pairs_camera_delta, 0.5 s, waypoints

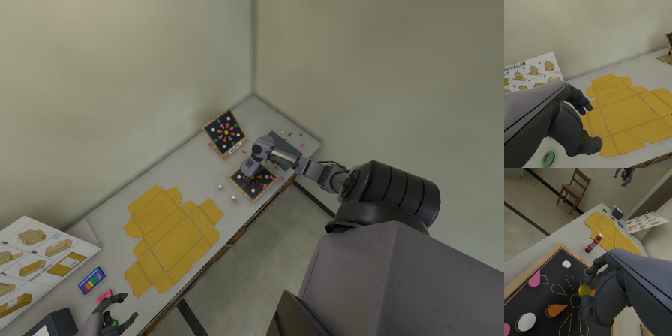R -6 49 909, 0 43 90, -72 63 -30, 9, tips 15 27 109, 22 58 111, 5 44 63, -12 42 56, -28 40 51. L -383 427 514, 23 17 96, 76 58 -28, 50, tips 15 -14 124, 23 -79 125, 5 -79 125, -11 -41 66, -27 -38 59. Base. Head -60 65. Camera 1660, 0 -43 -90

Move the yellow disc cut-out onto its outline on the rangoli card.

R: position x=+7 y=-4 z=+10 rotation rx=+0.2 ry=+0.0 rz=+0.0 grip=-9 thumb thumb_x=+1 thumb_y=+8 thumb_z=-3 index index_x=-1 index_y=-7 index_z=-4 middle middle_x=+0 middle_y=+0 middle_z=+0 ring ring_x=+0 ring_y=+0 ring_z=+0 little little_x=+0 little_y=+0 little_z=+0 | L: position x=+0 y=+0 z=+0 rotation rx=-0.1 ry=+0.0 rz=+0.0 thumb thumb_x=+0 thumb_y=+0 thumb_z=+0 index index_x=+0 index_y=+1 index_z=+0 middle middle_x=+0 middle_y=-1 middle_z=+0 ring ring_x=+0 ring_y=+0 ring_z=-1 little little_x=+0 little_y=+0 little_z=+0 | base forward=+0 left=+0 turn_left=+0.0
